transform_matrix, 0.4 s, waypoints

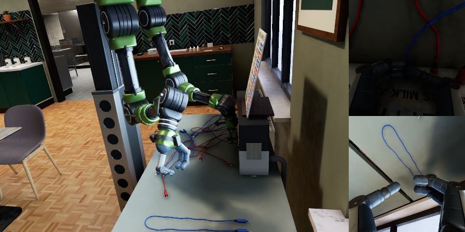R 319 -538 212, 15 -6 -99, 47 88 2, 24, tips 0 -21 129, 12 20 130, -12 20 131. L 495 0 33, 10 -11 -99, 10 99 -10, 4, tips 0 10 126, 12 -11 129, -12 -11 131. Base. Camera 510 -1214 679, -24 90 -36, 97 21 -11
right matrix: -0.871 0.467 0.151 0.319 0.465 0.884 -0.056 -0.538 -0.159 0.022 -0.987 0.212; gripper: 0.024; thumb: 0.000 -0.021 0.129; index: 0.012 0.020 0.130; middle: -0.012 0.020 0.131
left matrix: -0.990 0.103 0.099 0.495 0.092 0.990 -0.110 0.000 -0.109 -0.099 -0.989 0.033; gripper: 0.004; thumb: 0.000 0.010 0.126; index: 0.012 -0.011 0.129; middle: -0.012 -0.011 0.131
base: 0.000 0.000 0.000

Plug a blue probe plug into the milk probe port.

right matrix: -0.871 0.467 0.149 0.319 0.464 0.884 -0.056 -0.538 -0.158 0.021 -0.987 0.211; gripper: 0.025; thumb: 0.000 -0.021 0.130; index: 0.012 0.020 0.131
left matrix: -0.989 0.103 0.108 0.508 0.091 0.989 -0.113 -0.003 -0.119 -0.102 -0.988 0.035; gripper: 0.000; thumb: 0.000 -0.003 0.118; index: 0.012 0.001 0.122; middle: -0.012 0.004 0.122
